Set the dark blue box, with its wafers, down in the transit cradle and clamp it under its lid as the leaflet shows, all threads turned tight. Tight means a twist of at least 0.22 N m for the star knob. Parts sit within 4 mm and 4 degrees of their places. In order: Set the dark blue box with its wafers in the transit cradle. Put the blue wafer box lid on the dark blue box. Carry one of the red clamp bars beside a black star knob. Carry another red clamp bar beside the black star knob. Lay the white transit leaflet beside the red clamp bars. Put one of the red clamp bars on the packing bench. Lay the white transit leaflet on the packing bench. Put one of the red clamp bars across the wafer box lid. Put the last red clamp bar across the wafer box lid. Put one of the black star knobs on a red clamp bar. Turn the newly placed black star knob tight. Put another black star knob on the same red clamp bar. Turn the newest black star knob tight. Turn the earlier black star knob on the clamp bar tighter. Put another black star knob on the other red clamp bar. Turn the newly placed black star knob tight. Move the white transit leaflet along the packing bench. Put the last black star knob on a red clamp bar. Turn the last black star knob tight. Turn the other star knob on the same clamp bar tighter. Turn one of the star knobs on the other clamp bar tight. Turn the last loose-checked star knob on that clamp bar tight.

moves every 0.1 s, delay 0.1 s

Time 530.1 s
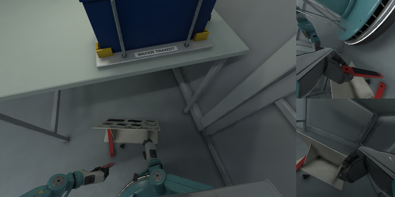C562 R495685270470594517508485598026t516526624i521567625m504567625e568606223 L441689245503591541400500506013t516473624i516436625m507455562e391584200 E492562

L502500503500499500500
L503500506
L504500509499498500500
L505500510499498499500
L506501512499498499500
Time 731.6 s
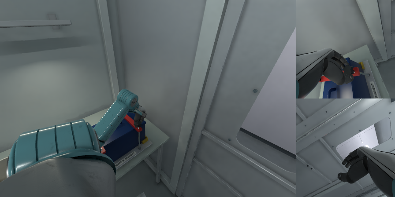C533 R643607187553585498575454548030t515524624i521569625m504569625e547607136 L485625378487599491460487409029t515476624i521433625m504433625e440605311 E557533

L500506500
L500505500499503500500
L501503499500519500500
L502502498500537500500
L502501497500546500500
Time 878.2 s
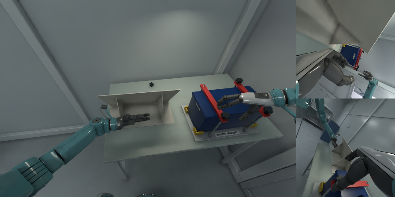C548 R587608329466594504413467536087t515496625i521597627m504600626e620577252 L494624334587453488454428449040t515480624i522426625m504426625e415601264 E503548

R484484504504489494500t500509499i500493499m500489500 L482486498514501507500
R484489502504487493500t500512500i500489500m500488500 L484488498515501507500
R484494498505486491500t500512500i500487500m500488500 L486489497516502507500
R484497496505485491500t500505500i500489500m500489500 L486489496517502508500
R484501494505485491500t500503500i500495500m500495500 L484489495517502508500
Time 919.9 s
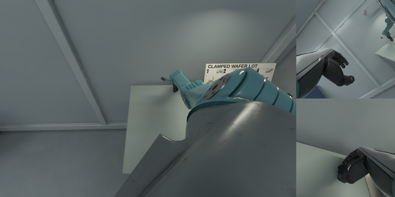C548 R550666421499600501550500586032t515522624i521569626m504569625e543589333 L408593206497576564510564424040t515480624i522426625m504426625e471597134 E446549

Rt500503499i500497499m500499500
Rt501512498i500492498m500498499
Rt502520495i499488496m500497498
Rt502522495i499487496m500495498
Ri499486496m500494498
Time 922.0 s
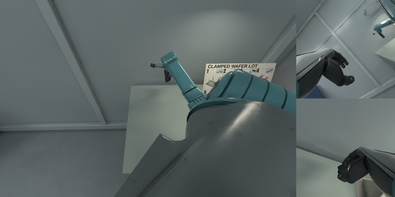C548 R528630410499600501535500594028t515524624i521567626m504567625e551596322 L408593206497576564510564424040t515480624i522426625m504426625e471597134 E446549

R464458495499485501500
R464460495499485501500
R465462496500485500500
R467465497500485500500
R470469497500486500500
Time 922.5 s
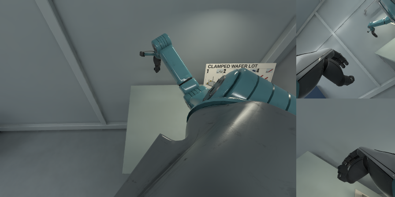C548 R509609407499600501508500600028t515524624i521567626m504567625e547591329 L408593206497576564510564424040t515480624i522426625m504426625e471597134 E446549

R474474497500488501500
R477478498499490501500
R479480498499490500500
R481482498500491500500
R488489499500494500500
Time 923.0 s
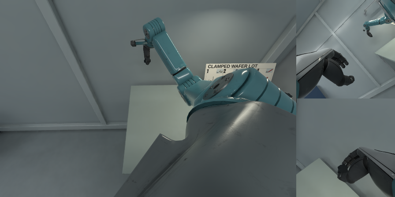C548 R496595406499600500486500599028t515524624i521567626m504567625e541585336 L408593206497576564510564424040t515480624i522426625m504426625e471597134 E446549

hold
hold
R500500500500500501500
R500500500
hold
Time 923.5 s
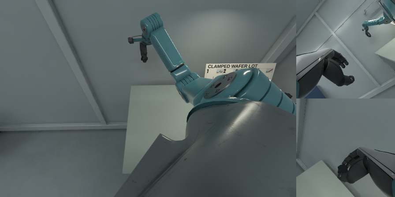C548 R492592405499600500481500598028t515524624i521567626m504567625e539584337 L408593206497576564510564424040t515480624i522426625m504426625e471597134 E446549

hold
B499500494
B497500483
B495501471
B494502461
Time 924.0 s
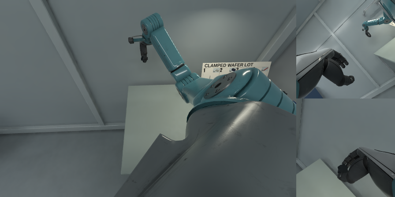C548 R493592405499600500481500598028t515524624i521567626m504567625e539584337 L408593206497576564510564424040t515480624i522426625m504426625e471597134 E446549

B492502451
B491502442
B490502435
B489502429
B488503425
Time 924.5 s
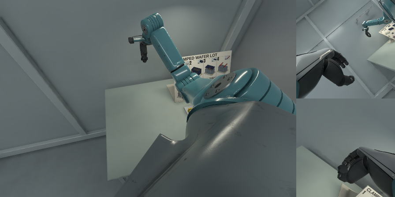C548 R493592405499600500481500598028t515524624i521567626m504567625e539584337 L408593206497577564510564424040t515480624i522426625m504426625e471597134 E446549

B488503423
B488503424
B488503426
B489503429
B490503434
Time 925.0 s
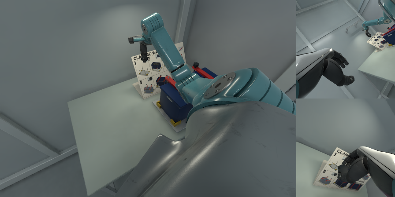C548 R492592405498600500481500598028t515524624i521567626m504567625e539584337 L408593206497577564510564424040t515480624i522426625m504426625e471597134 E446549

B491502441
B492502450
B494501460
B496501471
B497500482
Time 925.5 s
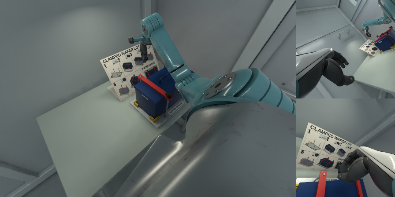C548 R492592405498600500481500598028t515524624i521567626m504567625e539584337 L408593206497577564510564424040t515480624i522426625m504426625e471597134 E446549

hold
hold
hold
hold
hold
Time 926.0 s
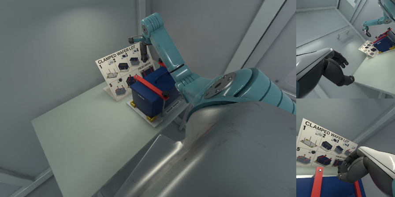C548 R493592405499600500481500598028t515524624i521567626m504567625e539584337 L408593206497576564510564424040t515480624i522426625m504426625e471597134 E446549

R499499500
R494495500500496500500
R488491499500493500500
R485488499500491500500
R484488499500491500500t501520495
R483488499500490500500
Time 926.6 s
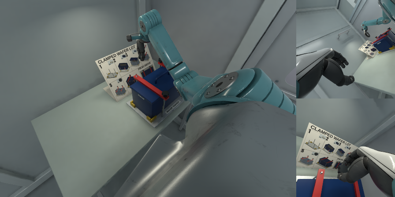C548 R488588405499600499471500596028t515524624i521567626m504567625e536581340 L408593206497576564510564424040t515480624i522426625m504426625e471597134 E446549

R483489498500488500500
R481491498500486501500
R480493498500484501500
R482500498500483500500
R486508497500483500500
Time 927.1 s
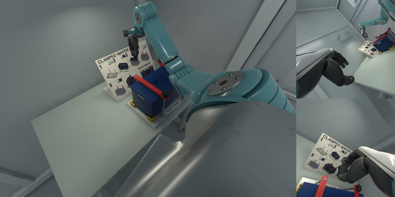C548 R479584404499600499451500587028t514524624i521566626m504567625e532578342 L408593206497576564510564424040t515480624i522426625m504426625e471597134 E446549

R492521497500483501500
R497532496500485501500
R503534496500491500500
R506530497500496500500
R508526498
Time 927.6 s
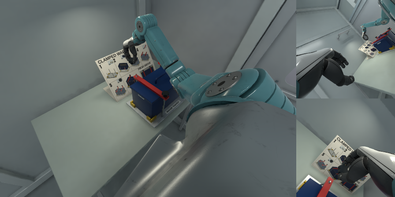C548 R475595402499600499430500571028t514524624i521566626m504567625e535581339 L408593206497576564510564424040t515480624i522426625m504426625e471597134 E446549

R508525497
R508525497
R507524498
R505515499
hold
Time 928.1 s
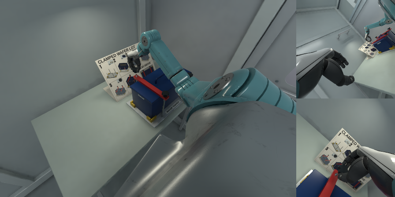C548 R479609401499600499429500570028t514524624i521566626m504567625e540587334 L408593206497576564510564424040t515480624i522426625m504426625e471597134 E446549

hold
R500500500
hold
R500502501
R500504502
R500505502
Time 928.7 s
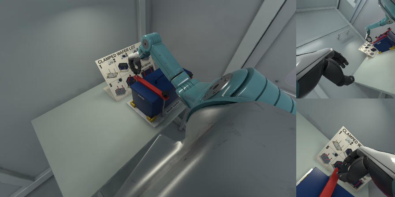C548 R480611401499600499429500570028t514524624i521566626m504567625e540588334 L408593206497576564510564424040t515480624i522426625m504426625e471597134 E446549

R500505502
hold
Rt503520495m500493498
R500500500
hold
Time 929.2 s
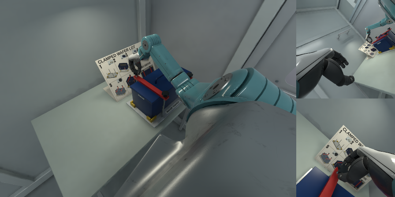C548 R480612402499600499429500571028t514524624i521566626m504567625e540588334 L408593206497576564510564424040t515480624i522426625m504426625e471597134 E446549

hold
R500500499
R500501498
R501503499
R500505500
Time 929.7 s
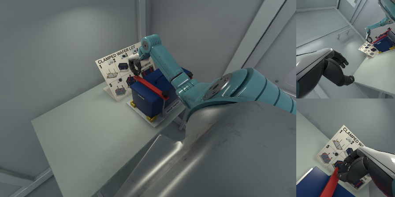C548 R480613401499600499429500570028t515524624i521566626m504567625e540588333 L408593206497576564510564424040t515480624i522426625m504426625e471597134 E446549

R500505500
R500505500500503500500
R500503500500519500500
R500502500500537500500
R501502500500546499500
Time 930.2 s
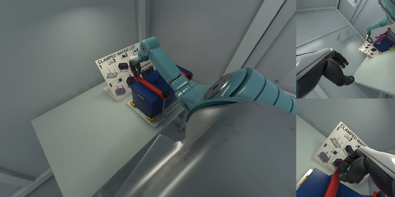C548 R480615402499600499443500582028t515524624i521566626m504567625e540590332 L408593206497576564510564424040t515480624i522426625m504426625e471597134 E446549

R501502500500548499500
R501502500500549500500
R501502500500549500500
R501501500500548499500
R501501499500548499500
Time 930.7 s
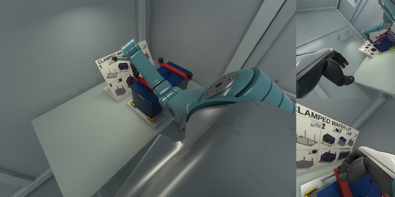C548 R480615402498600500526500597028t515523624i521566626m504567625e524593328 L408593206497576564510564424040t515480624i522426625m504426625e471597134 E446549

R501501499500549499500
R500501499500545499500
R500501499500528499500
hold
R500501499500502500500
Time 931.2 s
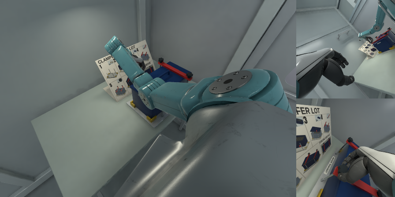C548 R481615402499600501581500558028t515524624i521566626m504567625e504583329 L408593206497577564510564424040t515480624i522426625m504426625e471597134 E446549

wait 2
Rt502516496i500490497m500495498
Rt501505499i500497499m500498499
Rt500499500i500501500m500501500
Rt500499500m500501500
Rt500498500i500501500m500502500
Rt500498500i500502500m500502500
Rt500494500i500507500m500506500
Ri499509500m500507500
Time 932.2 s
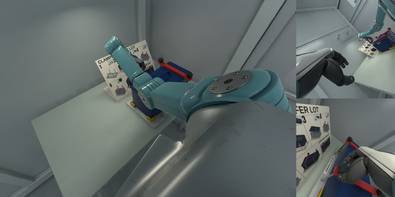C548 R481615401499600501582500558033t515521624i521569626m504570625e504583329 L408593206497576564510564424040t515480624i522426625m504426625e471597134 E446549

Rt500497500i500506500
hold
R500499501t500499500i500501500m500502500
R501493501m500502500
R502486501i500501500
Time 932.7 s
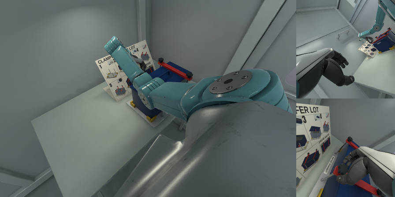C548 R481615401499600501582500558045t515517624i521577626m504577625e504583329 L408593206497576564510564424040t515480624i522426625m504426625e471597134 E446549

R504484502503500497500
R505485503506500494500
R506488503509500491500
R507490503511500490500
R506494502511500490500
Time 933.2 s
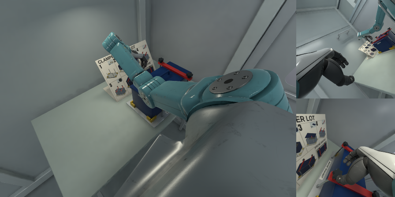C548 R483607403509599511581486557047t515516624i521578626m504578625e505584330 L408593206497576564510564424040t515480624i522426625m504426625e471597134 E446549

R504497501510500491500
R502499501508500493500
R501499500506500495500
R500500500503500497500
hold
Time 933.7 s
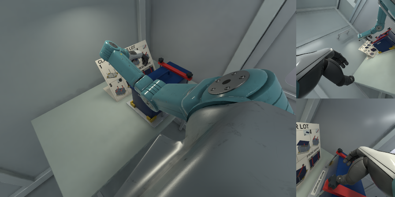C548 R486605404521594526578468554047t515516624i521578626m504578625e507586328 L408593206497576564510564424040t515480624i522426625m504426625e471597134 E446549

hold
hold
Ri500501500
Rt516506501i500510500m500505501
Rt542528493i502531494m500520502
Rt553550477i504552482m500544497
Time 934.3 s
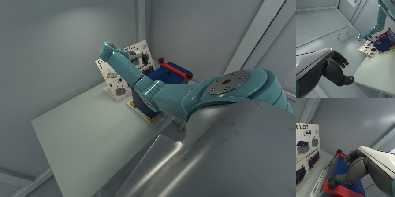C548 R485605404521594526578467554050t532522625i522589625m504585627e507586328 L408593206497576564510564424040t515480624i522426625m504426625e471597134 E446549

Rt537566460i504549477m501561482
Rt505564455m501548481
Rt486543469i502512490m501527484
Rt488518487i501507493m500510491
Rt494502500i497494506m500498501
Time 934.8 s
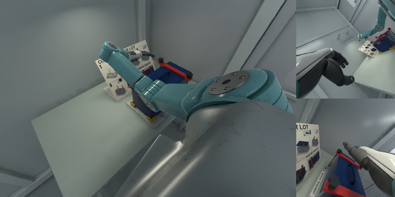C548 R485605404521594526578467554028t563600576i526638602m505647609e507586328 L408593206497576564510564424040t515480624i522426625m504426625e471597134 E446549

Rt497487509i491464523m499457518
Rt488473513i491430528m500411503
Rt476460509i495420515m502406466
Rt468456497i499445502m502440454
Rt476470493i500475497
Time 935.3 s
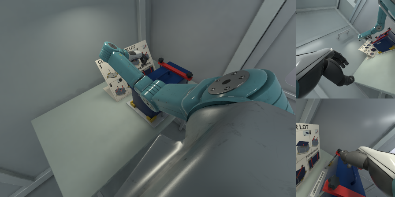C548 R485605404521594526578467554000t537563587i517558627m505547589e507586328 L408593206497576564510564424040t515480624i522426625m504426625e471597134 E446549

Rt485484495i500494498
Rt494494497i500497499m500499494
R500502500t498498497m500499498
R500509500t498497498m500499498
R500517499m500500498
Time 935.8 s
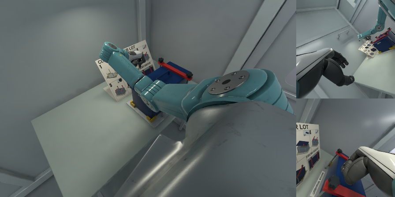C548 R485606404521594526578467554000t523546581i517549625m506543577e507586328 L408593206497576564510564424040t515480624i522426625m504426625e471597134 E446549

R500520499i500499500
R499518499
R497511498
R496504496
R498501495500499500500
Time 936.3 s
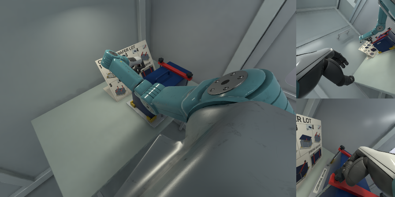C548 R485614404522594526578467553000t521544580i517548625m506543575e506588326 L408593206497576564510564424040t515480624i522426625m504426625e471597134 E446549

R501501493500498500500
R501500489500496500500
R500500485500495500500i501497499
R495500483500494500500i501496499e503513485
R489500484500494500500e494512482
